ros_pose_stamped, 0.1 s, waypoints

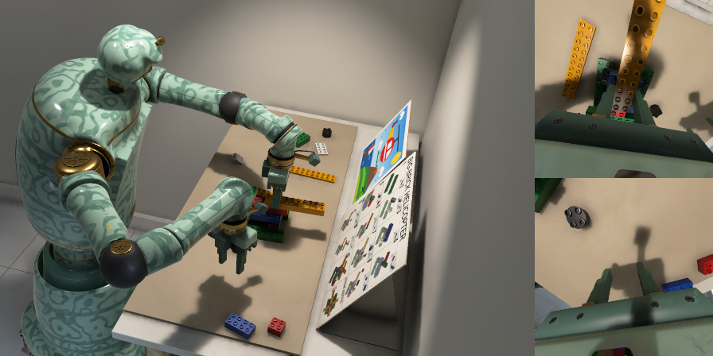R 481 -278 68, 1 -1 -100, 84 -54 1, 43. L 575 -63 104, 0 0 -100, -10 -100 0, 30. Base. Camera 569 -1273 1084, -2 80 -60, 99 7 7
right_pose: {position: {x: 0.4808, y: -0.2784, z: 0.0679}, orientation: {x: 0.877, y: 0.481, z: 0.004, w: 0.005}}
right_gripper: {position: 0.0435}
left_pose: {position: {x: 0.5751, y: -0.0631, z: 0.1039}, orientation: {x: 0.999, y: -0.049, z: 0.001, w: 0.001}}
left_gripper: {position: 0.0305}
base: {forward: 0.0000, left: 0.0000, turn_left: 0.000}

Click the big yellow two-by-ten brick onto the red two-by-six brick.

right_pose: {position: {x: 0.4814, y: -0.2787, z: 0.0671}, orientation: {x: 0.877, y: 0.481, z: 0.004, w: 0.005}}
right_gripper: {position: 0.0426}
left_pose: {position: {x: 0.5751, y: -0.0631, z: 0.1019}, orientation: {x: 0.999, y: -0.048, z: -0.004, w: 0.000}}
left_gripper: {position: 0.0398}
